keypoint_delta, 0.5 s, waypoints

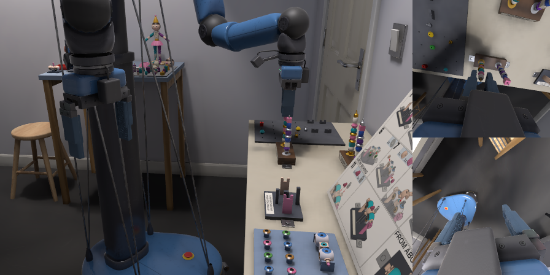R -186 235 603, 0 100 0, -61 0 -80, 94. L 214 282 937, 0 100 0, -12 0 -99, 22. Base. Camera 403, 0 36 93, 100 1 0

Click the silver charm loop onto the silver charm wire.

R500500500 L506469508500501508499501492 B500500500
